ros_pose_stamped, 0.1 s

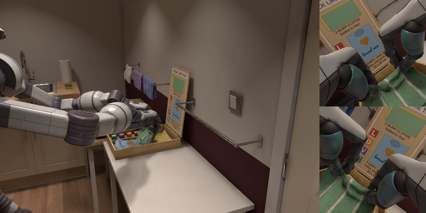R 847 259 920, 33 24 -91, 81 42 41, 0, tips 21 46 154, 29 66 155, 6 66 154. L 821 358 924, 41 -6 -91, -91 3 -41, 0, tips 20 -47 154, 28 -66 155, 7 -65 153. Base. Camera 693 -1215 1543, 12 94 -31, 99 -13 -1
right_pose: {position: {x: 0.8475, y: 0.2592, z: 0.9198}, orientation: {x: 0.505, y: 0.838, z: 0.192, w: 0.084}}
right_gripper: {position: 0.0002}
right_thumb: {thumb_x: 0.0208, thumb_y: 0.0456, thumb_z: 0.1535}
right_index: {index_x: 0.0292, index_y: 0.0664, index_z: 0.1554}
right_middle: {middle_x: 0.0056, middle_y: 0.0659, middle_z: 0.1543}
left_pose: {position: {x: 0.8207, y: 0.3585, z: 0.9239}, orientation: {x: -0.677, y: 0.705, z: -0.164, w: 0.130}}
left_gripper: {position: 0.0000}
left_thumb: {thumb_x: 0.0205, thumb_y: -0.0468, thumb_z: 0.1536}
left_index: {index_x: 0.0276, index_y: -0.0656, index_z: 0.1555}
left_middle: {middle_x: 0.0067, middle_y: -0.0646, middle_z: 0.1532}
base: {forward: 0.0000, left: 0.0000, turn_left: 0.000}

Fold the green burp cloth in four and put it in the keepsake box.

right_pose: {position: {x: 0.8669, y: 0.2629, z: 0.9089}, orientation: {x: 0.500, y: 0.835, z: 0.206, w: 0.099}}
right_gripper: {position: 0.0000}
right_thumb: {thumb_x: 0.0246, thumb_y: 0.0753, thumb_z: 0.1419}
right_index: {index_x: 0.0283, index_y: 0.0459, index_z: 0.1463}
right_middle: {middle_x: 0.0068, middle_y: 0.0569, middle_z: 0.1502}
left_pose: {position: {x: 0.8404, y: 0.3635, z: 0.9136}, orientation: {x: -0.673, y: 0.703, z: -0.175, w: 0.148}}
left_thumb: {thumb_x: 0.0252, thumb_y: -0.0768, thumb_z: 0.1409}
left_index: {index_x: 0.0288, index_y: -0.0429, index_z: 0.1456}
left_middle: {middle_x: 0.0068, middle_y: -0.0584, middle_z: 0.1501}
